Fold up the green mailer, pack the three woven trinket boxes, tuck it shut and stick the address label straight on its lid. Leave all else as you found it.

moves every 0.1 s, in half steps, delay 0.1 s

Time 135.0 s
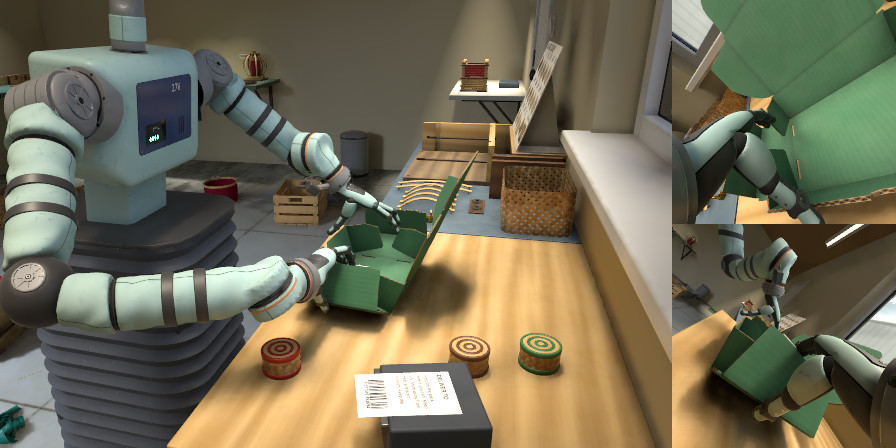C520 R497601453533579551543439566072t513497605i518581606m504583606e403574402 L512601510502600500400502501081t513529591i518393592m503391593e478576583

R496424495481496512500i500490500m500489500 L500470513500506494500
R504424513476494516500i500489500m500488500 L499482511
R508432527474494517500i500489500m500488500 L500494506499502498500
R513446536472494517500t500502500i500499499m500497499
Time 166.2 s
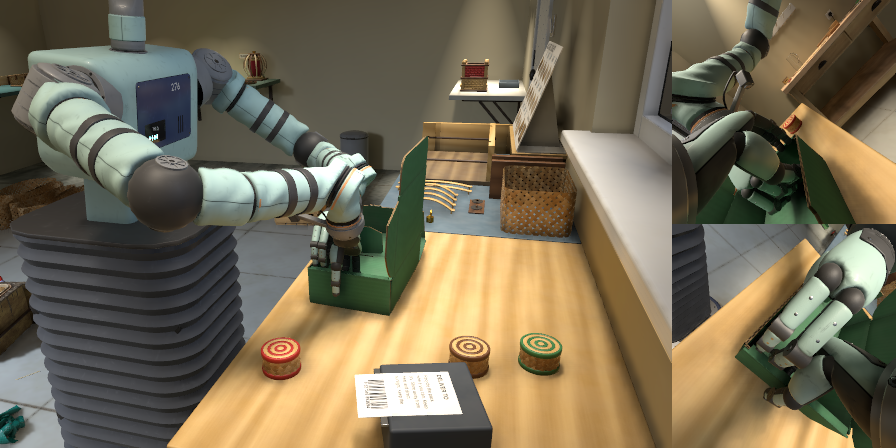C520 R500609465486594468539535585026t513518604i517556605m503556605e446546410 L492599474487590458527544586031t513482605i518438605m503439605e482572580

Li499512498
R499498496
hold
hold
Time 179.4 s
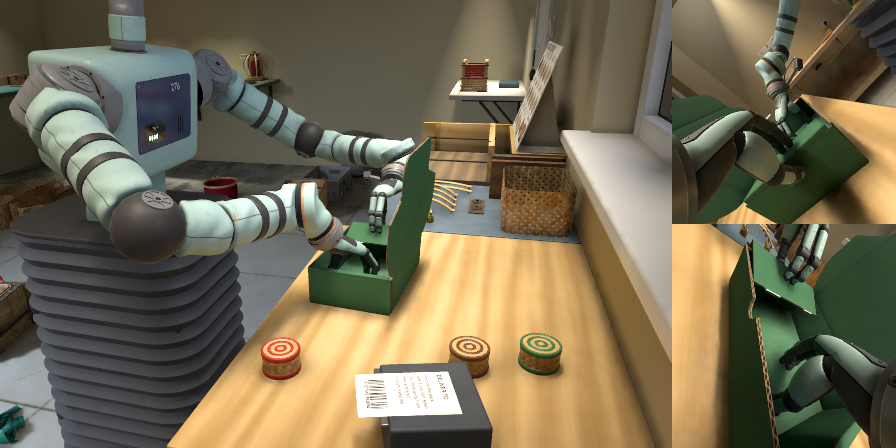C520 R504614478501600500591499541051t513508605i518571605m503571605e439557409 L519599513487590459529543585027t513484605i518445605m503444605e480569597

L497512499525500492500t500494499m500505499
L497510499527498492500i500504499m500505499
L497508497527500492500i500504499m500504499
Rm501498500 L499506496525500492500t501496499m500504499
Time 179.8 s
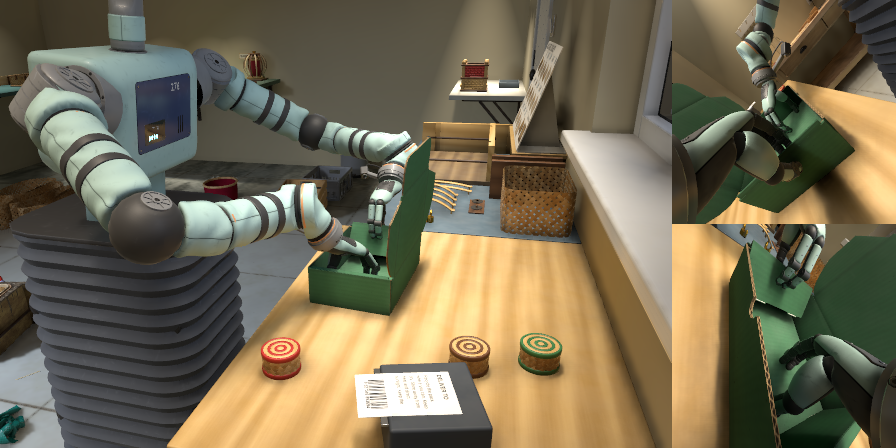C520 R504614478501600501591499541051t513508604i518571605m503571605e439557409 L519602513493597477531524592017t512478604i518449604m503448604e483564597

L499506498525500492500t501495500i500503500
L499506498527500492500t501494499i500503499
Rt499504501i500499500m500498500 L500508500527500492500t501494499i500504499m500504499
L501512502527500492500t501493498i500505499m500505499
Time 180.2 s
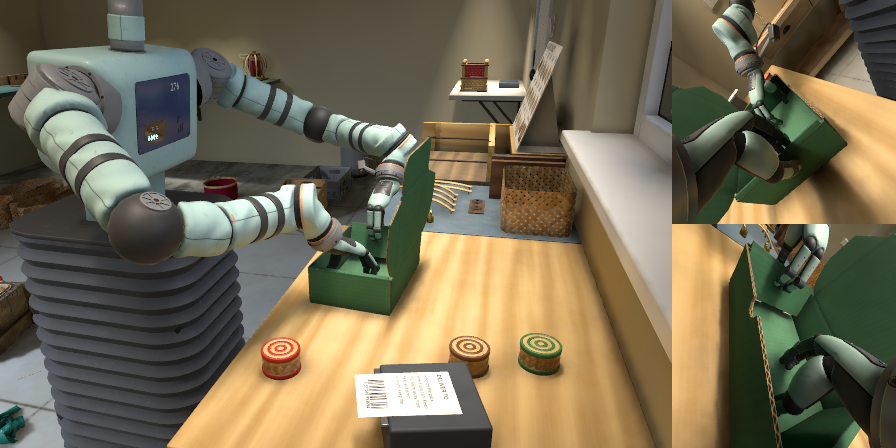C520 R504614478501600501591499541050t513508604i518571605m504571605e439557409 L519603513499600497532503595014t513476604i518451604m503449604e487559595

L501514504527500492500t501492498
L501516504525500492500t501492498i499505499m501506499
Rm500501500 L501518504521500493500t501491498i499505498m501506498
Rt499501500 L501522504519500494500t501490497i500505498
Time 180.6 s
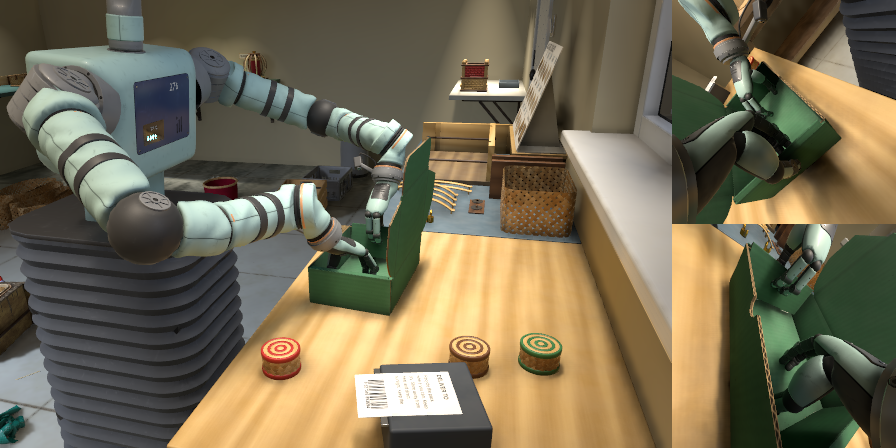C520 R504614477501600501591499541048t513510604i518570605m504570605e439557409 L519604513506599515532484593011t513475603i517453604m503450604e491554591

L502524506519500494500t501489497m500506498
L502522506517500495500t501487496i500504499
Rt498501501 L501522504518500496500
Ri500501500 L501520504516500497500t502486495i499504499
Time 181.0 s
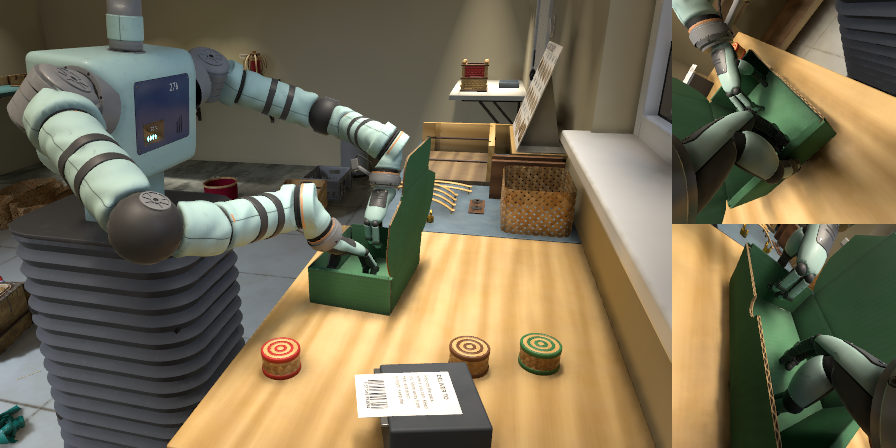C520 R504614477501600501591499541048t513509604i518570605m504570605e439557409 L519606513510596527531471591009t513475603i518455603m504452603e492552587

Rt498500501 L502516506t502485495i500504499m500505498
Lt502483495i500504499
hold
Lt502482494i500505498m500506498
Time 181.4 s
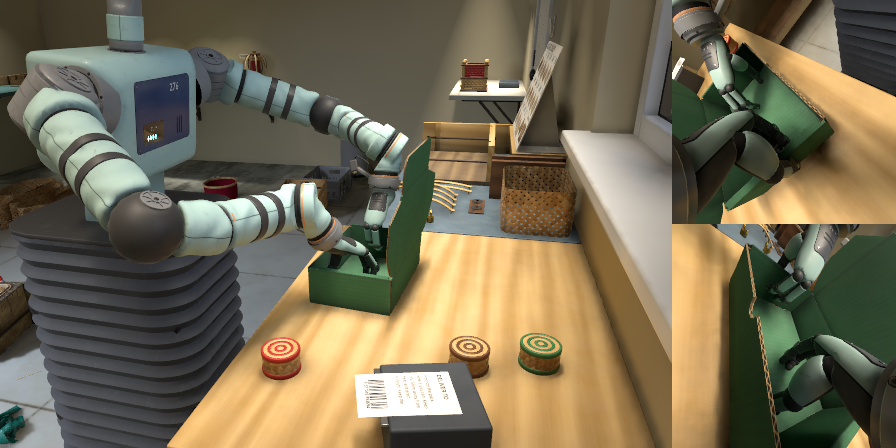C520 R504613478500600501591499541049t513509605i518571605m504570605e439557409 L519607513511594532530466589008t513474603i517456602m503453603e493551584

R500492500t500503499i500494500m500495500 Lt502481493i500506498
R499450498501500497500t500509499i500490500
R501410502503498497500i500495500m500495500 Lt503479492i499508497
R498398507501496497500t500504500i500495500m500495500
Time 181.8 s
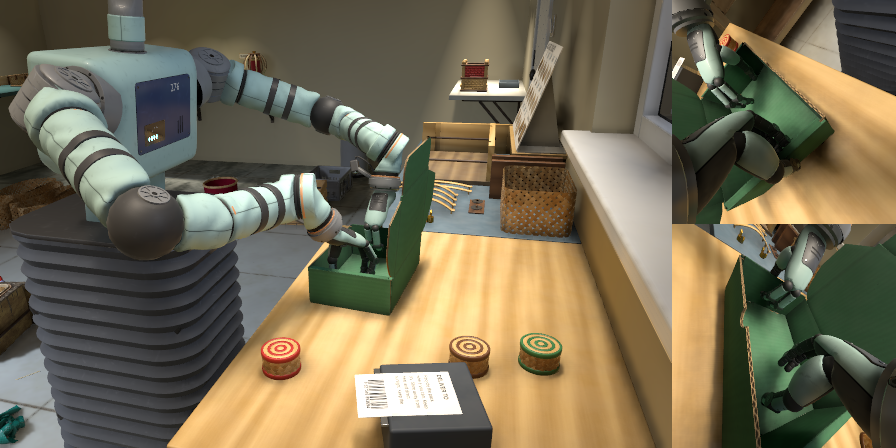C520 R504606477501600501591498541039t513514604i518564605m504566605e439555408 L519607513511594532531466589007t513474603i518456602m503454603e493551584

R495414516503488495500t500503500i500497500m500495500 Lt503478491i499509496
R492440534507478489500t500501500m499500500
R489464545510470486500t501510498i500493498m500498499
R488480548512466486500t500501500i500498500m500499500
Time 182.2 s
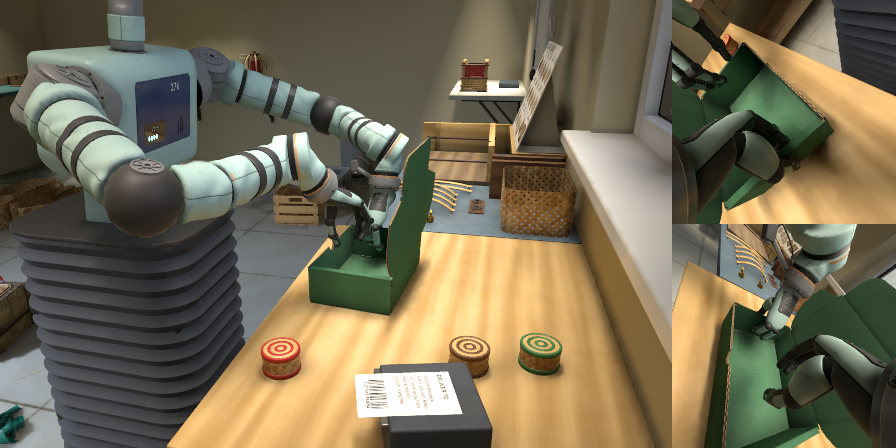C520 R503590483507600506585491552031t513518604i518561605m504563605e441546405 L519607513511594532530466589006t513474603i518456602m503454603e493551584

R490492547512466486500t500507499i500495499m500496500
R492496549512468486500t499496501i500503501m500499501
R497500549514468485500
R502506554515466487500
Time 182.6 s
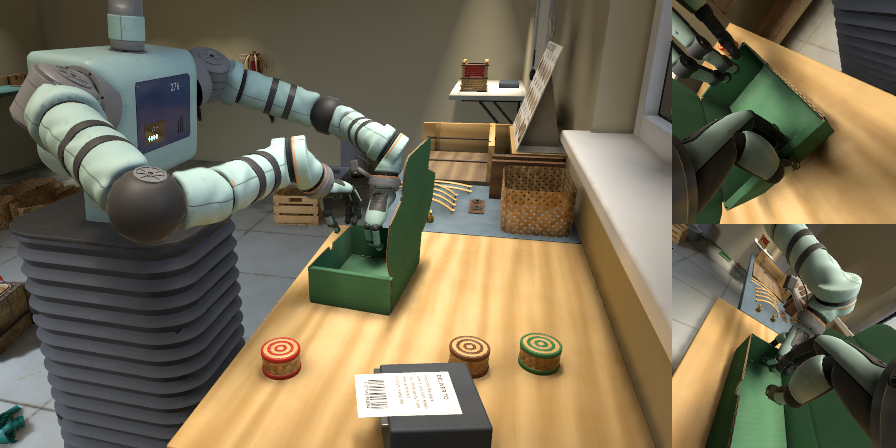C520 R501588494515597517567477570025t513521604i518558605m504560605e441548406 L519607513511594532530466589006t513474603i518456602m503454603e493551585

R510514558515466489500
R517520562515468489500
R520524557513474489500
R517526547510482493500e527508538
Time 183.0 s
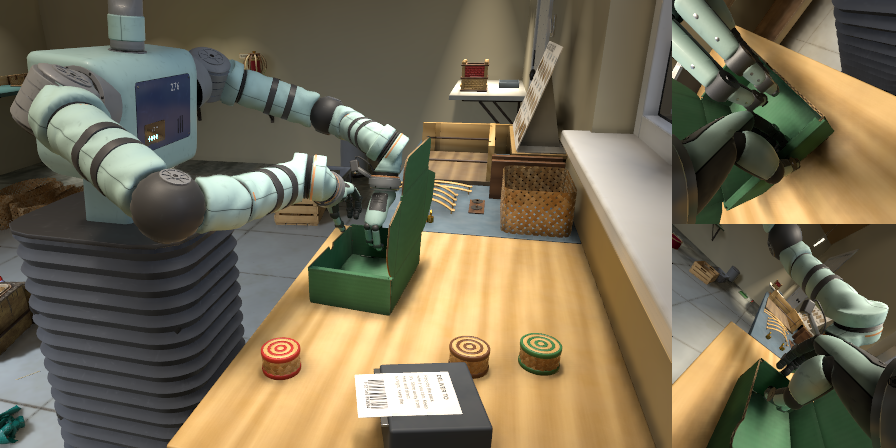C520 R504592507517593532546463581029t512518604i518560605m504561606e445551412 L519607513511594532530466589006t513473603i518456602m503454603e493551585

R510522532505490496500e517508528
R504510513e506506513
Re501504502
hold
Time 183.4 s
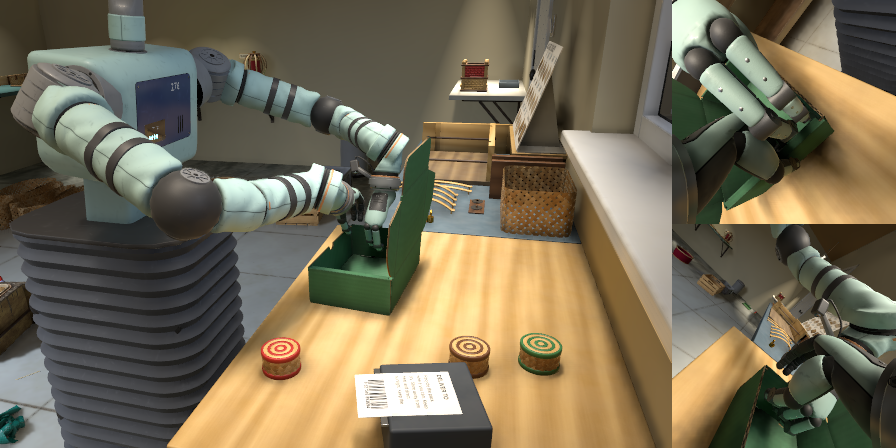C520 R506596512517591537540459582030t512518604i518560605m504561606e449552418 L519607513511594532530466589006t513473603i518456602m503454603e493551584

hold
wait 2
R501500502
hold
R499500503
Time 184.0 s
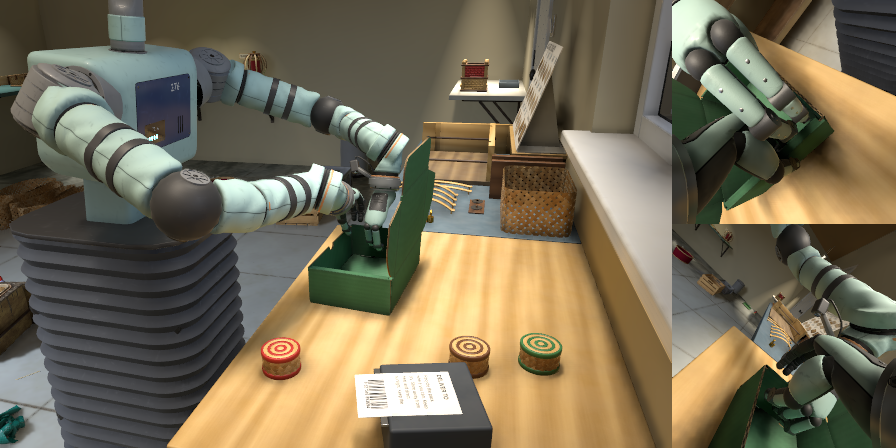C520 R506596512517591537540459582030t512518604i518560605m504561606e449553418 L519607513511594532530466589006t513473603i518456602m503454603e493551585

hold
hold
R501506502
R501516504500502500500 Lt502479492
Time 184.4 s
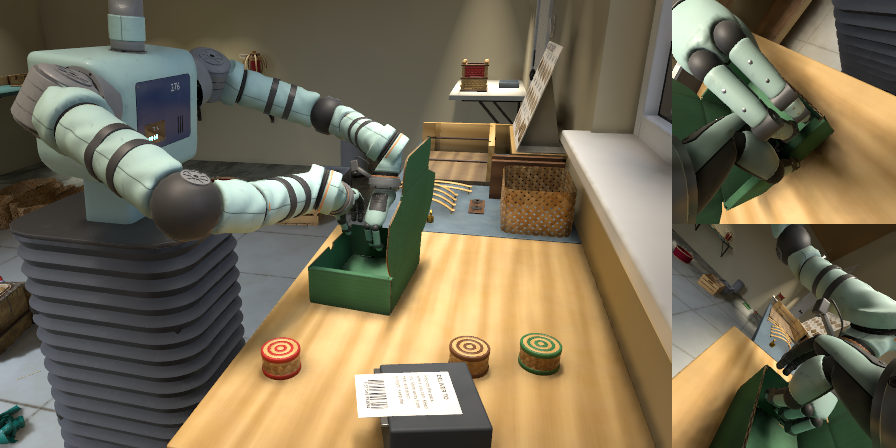C520 R506596513517591537539459582030t512518604i518560605m504561606e449553418 L519607513511594532530466589006t513473603i518456602m503454603e493551585

R501516504
R501512502
R500514500
R500518500
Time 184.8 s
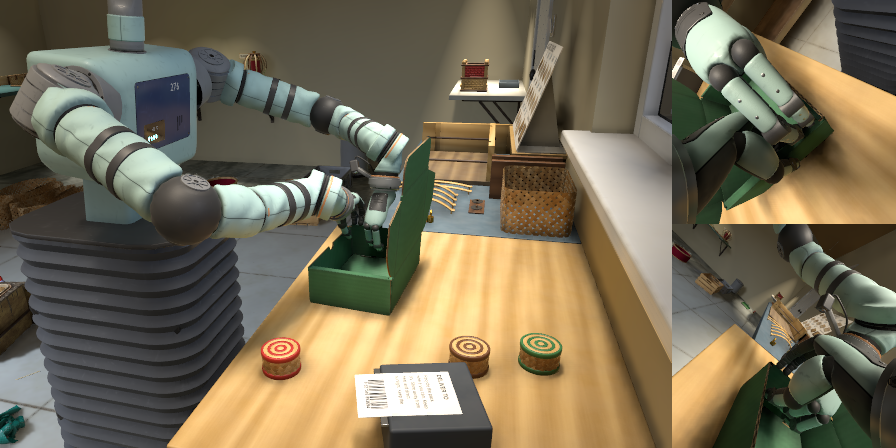C520 R506598513518591537540458582030t512518604i518560605m504561605e449555419 L519607513511594532530466589006t513473603i518456602m503454603e493551585

R501522502 L501510504500500500500
R501526504
hold
hold
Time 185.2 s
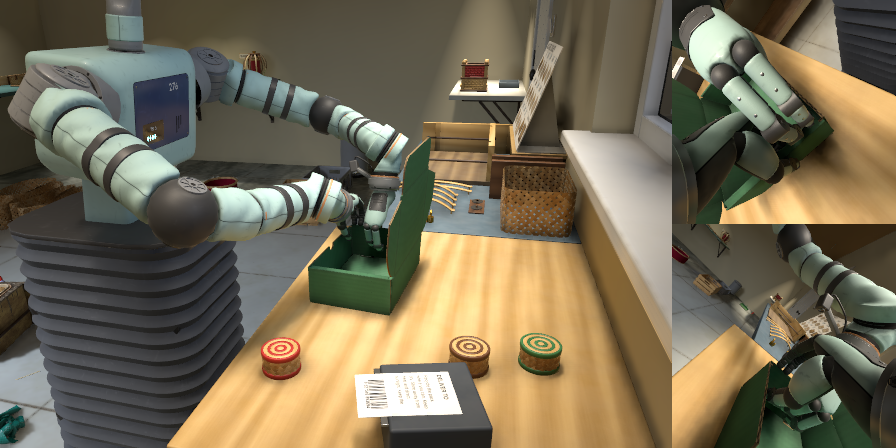C520 R506599513519590539540457581031t512518604i518562605m504562605e448556419 L519607513512594532530466589006t513473603i518456602m503454603e493552585

Rm500498500
hold
hold
Ri500498501m500497501 Lt501484495i499505498m501504498
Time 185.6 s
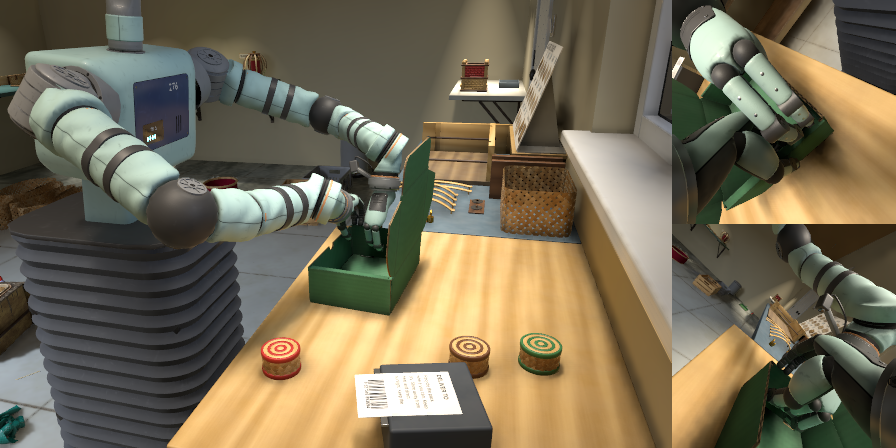C520 R506599513519590539540457581031t512518604i517562605m503562605e448556419 L519607513512594532530466589006t513473603i518456602m503454603e493552584

Lt501489496i500503499m501503498
Ri501498501 Lt500491498i500501500m501502499
Lt500493498i500500501m500501499
Ri501497500 Lt500494499i500499501
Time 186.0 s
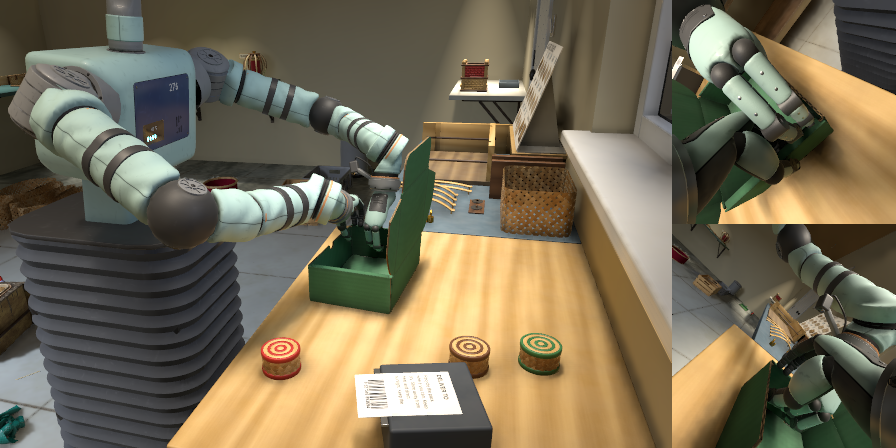C520 R506599513519590539540457581031t512518605i518562606m503560606e448556419 L519608514512594532530466589007t512475603i518456602m504454603e493552585

Rm500501500 Lt500495499m500500501
Ri500495500 Lt500496500m500500501
Ri500494500 Li500499500m500499501
Lt501493499i500501500m500501500
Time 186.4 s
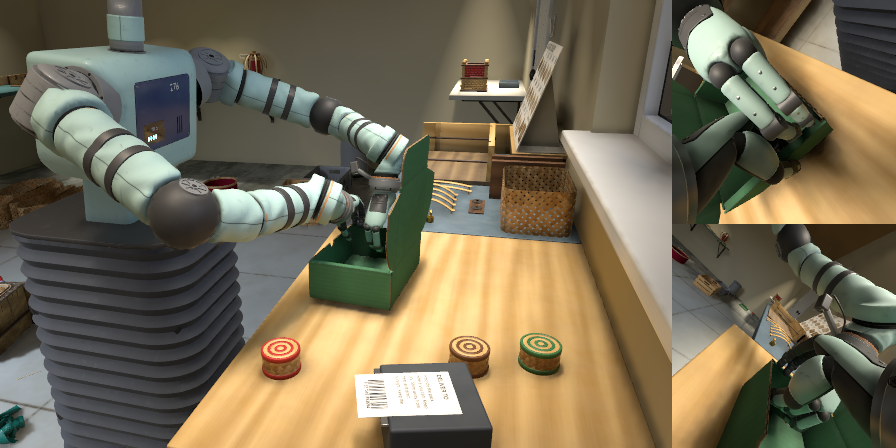C520 R506599513519590539540457581031t512518605i518564605m503560606e448556419 L519608514512594532530466589010t512476603i518454603m503453604e493552585

R501520502i500493500 Lt502483495i499507497m500503498
Ri500492500 Lt503476491i499512495m500506497
Li499512494m500507496
Ri500492500 L500502500t503477491i500514493m501510496
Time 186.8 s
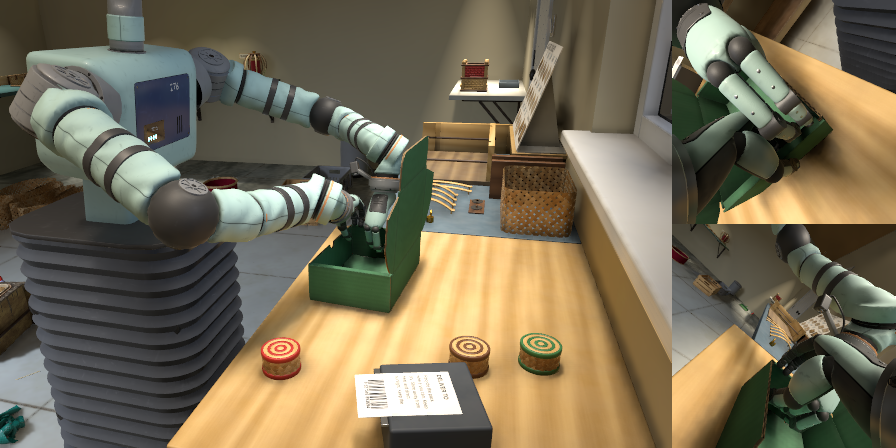C520 R506599513519590539540457581031t512518605i518562606m503560606e448556419 L519608514511594532530466589006t512473603i517455603m503453604e493552585

Li500514493
Ri500493499
hold
Li498512494
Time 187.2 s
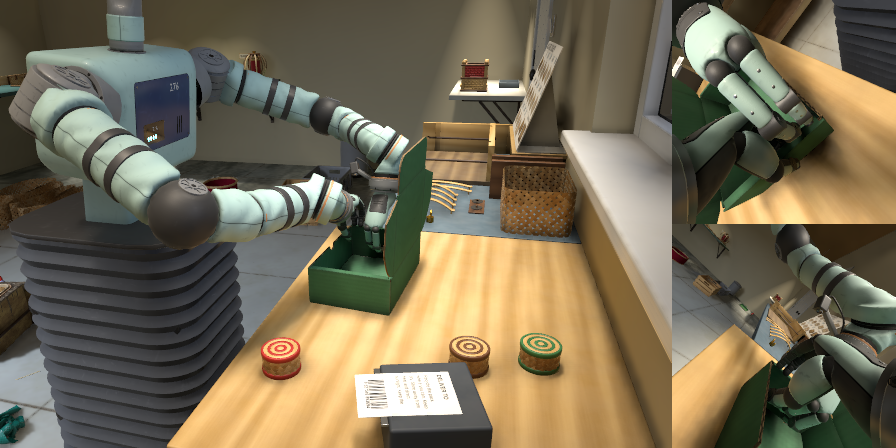C520 R506599513519590539540457581030t512518605i518561606m503560606e448556419 L519608513511594532530466589006t513473603i519456603m504454604e493552585

Rm500501500 Lt502479492i497510496m499508497
Lt501484494i497507497m499506497
Lt501488496i499505498m500505498
Lt502490497i500505498m500504498
Lt502492498i500504499
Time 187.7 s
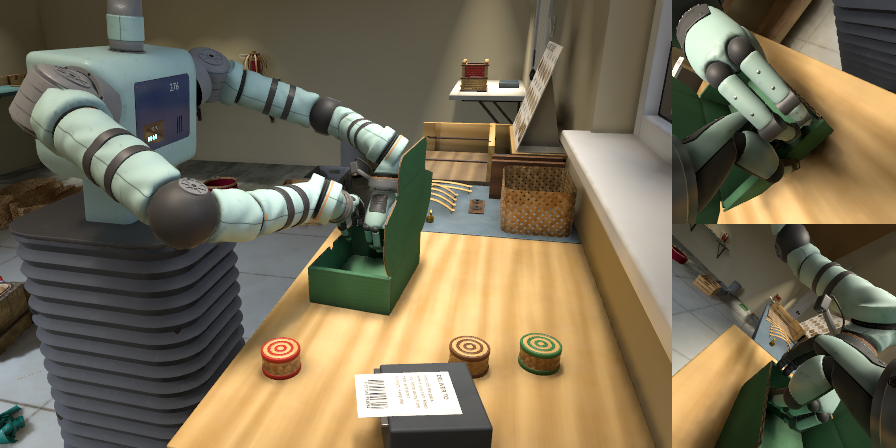C520 R506599513519590539540457581030t512518605i518561605m503560605e448556419 L519608513511594532530466589007t512474603i518455603m503454604e493552585

Rm500501500 Lt501493499i500503499m500503499
Lt501494499
Li500502499
Rm500501500 Lt501494499m500502499
Lt501492498i499504499m500503499
Rm500501500 Lt502483494i499509496m501506497
Lt503475490i499514493m501508496
Ri500493500 Li499514493m501509496
Lt503475490i500515493m500510496
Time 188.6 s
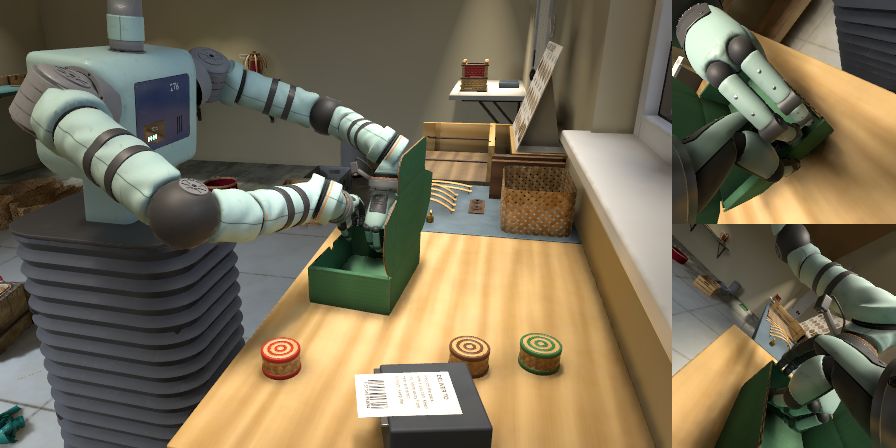C520 R506599513519590539540457581030t512518605i518561605m503561605e448556419 L519608513511594532530466589006t513473603i516456603m504454604e493552585

hold
Lm500510495
hold
Rm500499500
Lt503481493i501511494m501507496
Lt501493498i500504498m500503499
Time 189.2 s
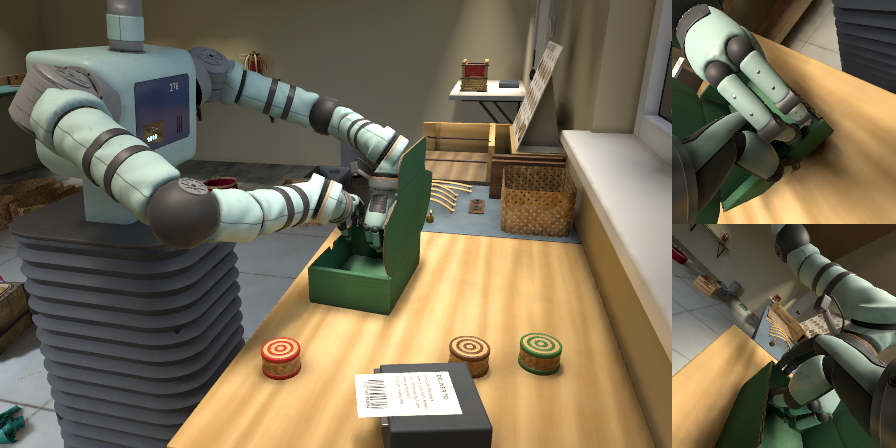C520 R506599513519590539540457581030t512518605i518560606m503561605e448556419 L519608513511594531530467589006t512474603i516456603m503454604e493552585

Lt500501500i499500500m500499500
Ri499493499 Lt499501500i498499500m499498500
Lt500501500i499498500m500497500
Rm500501500 Lt500501500i500497500m500497500
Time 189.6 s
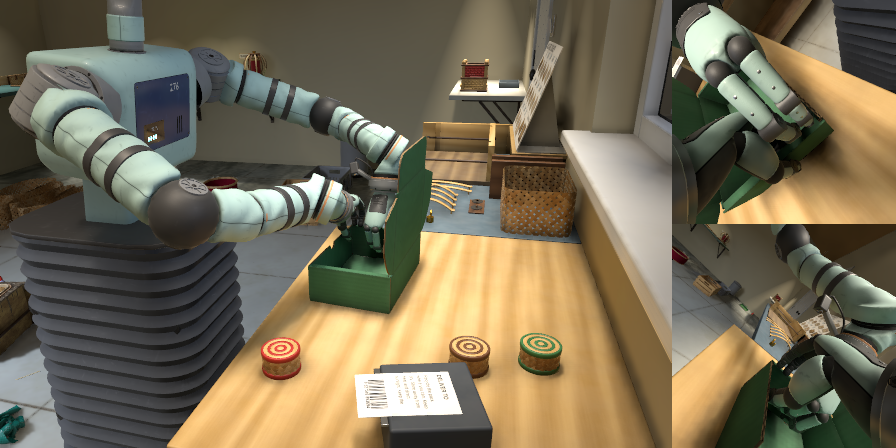C520 R506599513519590539540457581030t512518605i518562606m503560605e448556419 L519608514511594532530466589010t512476604i516455604m503453604e493552585

Lt500503500i500493501m500494501
Lt500504500i501490501m500493501
Ri500490498 Li501492501m500494500
Ri500489498 Lt501502501m500496500
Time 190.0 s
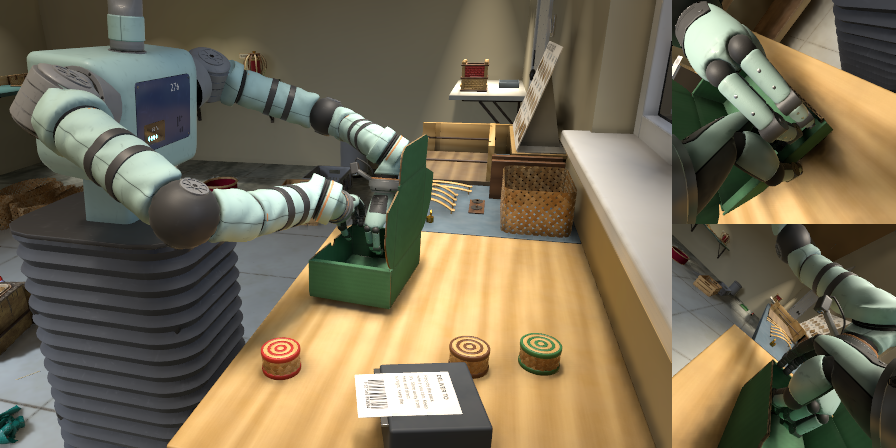C520 R506599513518590539540457581032t512518605i517563606m503561605e448556419 L519609514511594532530466589022t512480604i516446604m503446605e493552585

Ri500488498 Li501499501
Ri500487498
Li501500500
Ri500487498 Lt501499500
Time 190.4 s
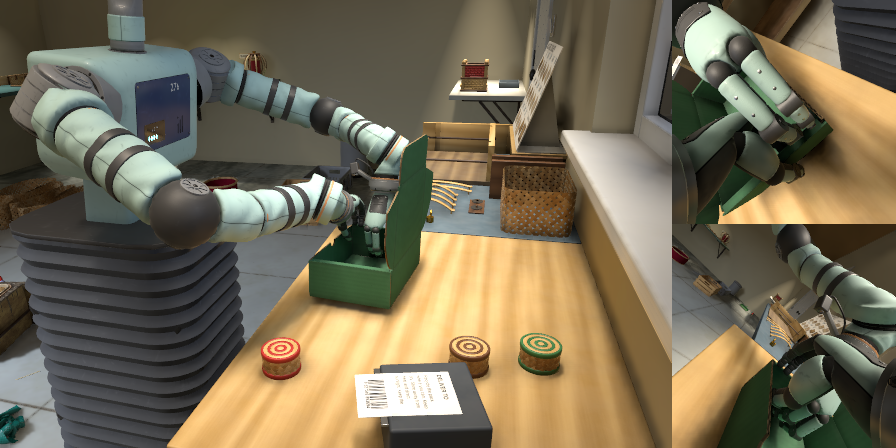C520 R506599513518590539540457581032t512518605i518563605m503561605e448556419 L519609514511594532530466589026t513482605i517444606m503444605e493552585

Ri500486498 Lt500498500
Lt500498500
Ri500485498 Lt500498500
L499500503
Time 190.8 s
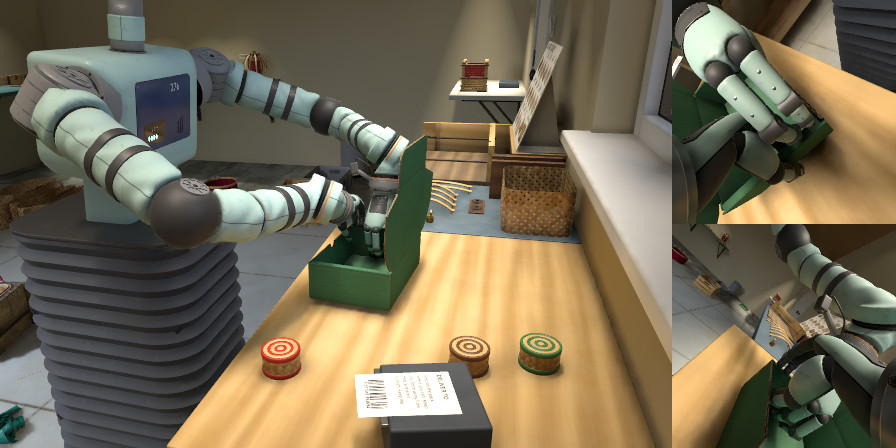C520 R506599513519590539540457581031t512518605i518562605m503561605e448556419 L519609514511594532530466589025t513481605i518444605m503444605e493552585

Ri499486498 L499500504
Ri499486498 L501500504
Lt500499499
Lt500498499
Lt499498500
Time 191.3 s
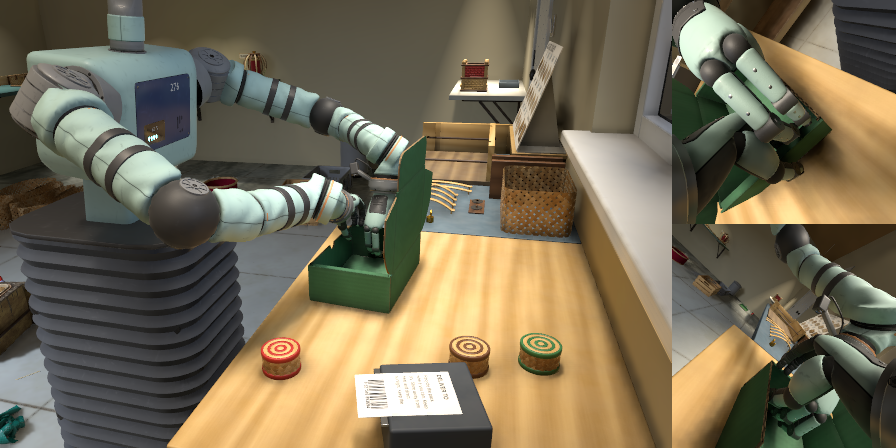C520 R506599513519590539540457581030t512518605i518561606m503561605e448556419 L519609514511594532530466589023t513479604i518444605m503444605e493552585

R499500496494502502500t500494500i500493498m500505500 L501476502t499506500i500493500m500493500
R496458487492504502500t500489500i500500499m500511500 L501432502500498500500t500512500i500487500m500488500
R490436463493512504500t501484500i500511501m500516501 L502412508496492499500t500517500i500483500m500484500
R478448429496522508500t501482500i500521502m500518500 L501420516489480499500t500518500i500482500m500482500
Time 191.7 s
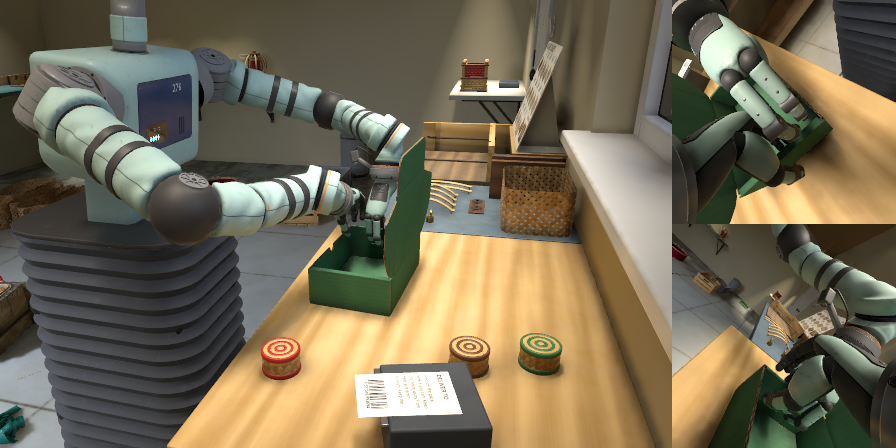C520 R506594511518591537543459581039t512511605i518558605m503568605e448553417 L520600514511594532529466590038t513486604i518435605m503435605e494548586

R467472410497530509500i500522501 L501440523485472499500t500517500i500486500m500484500
R467490401495532510500i500515499 L504462526482468497500t500511500i500490500
R470498398495532510500t500497500 L508478527482468497500
R472500398495534512500i500503499 L511484528482468497500
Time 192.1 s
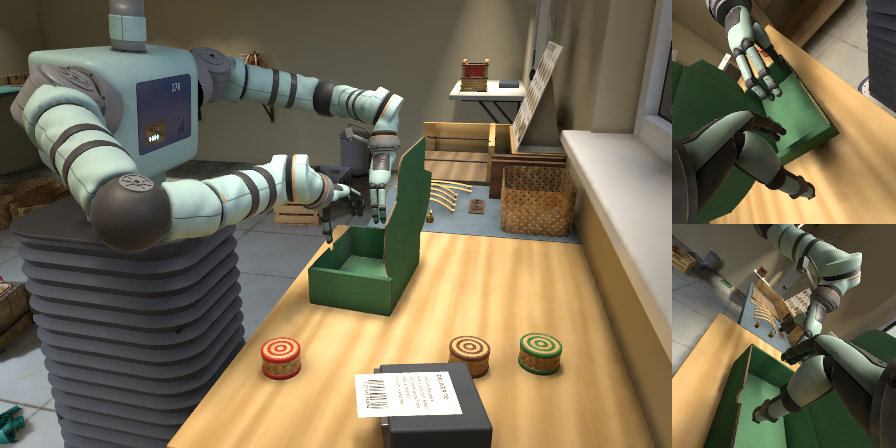C520 R500589490520594529562465570074t513496605i518582606m503583605e437550403 L521589519507597522508477597074t513504604i518417605m503418605e493543597

R472500398495534512500 L509488529482468497500
R472500398497532509500 L507488529482468497500
R472500398497532509500 L507490527482468497500
R472500400495534512500 L507492527484470497500
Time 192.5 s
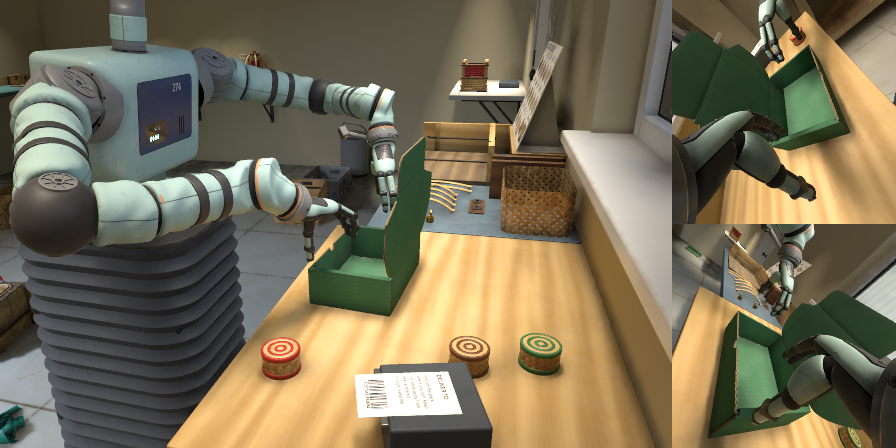C520 R495589467519596522581472552076t513495605i518583605m503583605e420546392 L523586525505599510483491598076t513505604i518416605m503417605e488543608

R484500402495534512500 L507492527484470497500
R503498409495536510500 L508492527482468497500
R532498421495536510500 L509494529482468497500
R561498435495536510500 L507494529482468497500
